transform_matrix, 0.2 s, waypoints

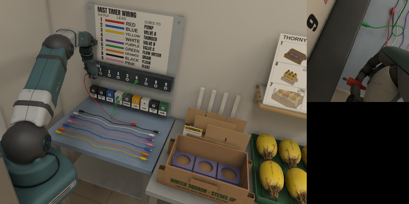R 673 378 207, 19 66 -73, -3 -74 -67, 2, tips 18 34 106, 19 57 108, 7 45 62. Camera -190 -500 779, 76 39 -52, 50 -86 9
matrix: 0.981 -0.026 0.194 0.673 -0.150 -0.738 0.658 0.378 0.126 -0.674 -0.727 0.207; gripper: 0.002; thumb: 0.018 0.034 0.106; index: 0.019 0.057 0.108; middle: 0.007 0.045 0.062

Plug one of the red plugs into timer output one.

matrix: 0.984 -0.042 0.173 0.676 -0.146 -0.747 0.648 0.379 0.102 -0.663 -0.742 0.207; gripper: 0.000; thumb: 0.019 0.043 0.102; index: 0.020 0.049 0.103; middle: 0.007 0.045 0.063
